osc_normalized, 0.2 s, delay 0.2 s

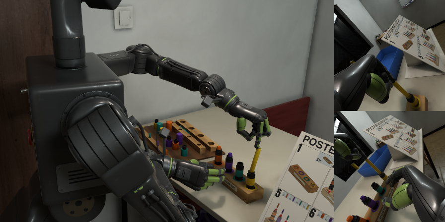R 441 87 846, 92 26 -28, 27 -96 -1, 32, tips 15 23 124, 23 70 126, 6 71 126, -10 40 66, -21 39 60. L 544 26 943, 19 -31 -93, -60 72 -36, 0, tips 21 -44 81, 19 -42 122, 6 -44 74, -10 -40 66, -23 -38 60. Base. Camera -63 -747 1405, 35 87 -36, 93 -37 2

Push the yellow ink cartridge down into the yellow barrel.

[0.000, 0.000, 0.000, 0.000, 0.000, 0.000, 0.33, 0.000, 0.000, 0.000, 0.000, 0.000, 0.000, 0.000, 0.000, 0.000, 0.000, 0.000, 0.000, 0.000, 0.000, 0.000, -0.013, 0.017, 0.005, 0.000, 0.000, 0.000, 1.00, 0.000, 0.000, 0.000, -0.005, -0.019, 0.008, 0.000, 0.000, 0.000, 0.000, 0.000, 0.000, 0.000, 0.000, 0.000, 0.000, 0.000, 0.000]
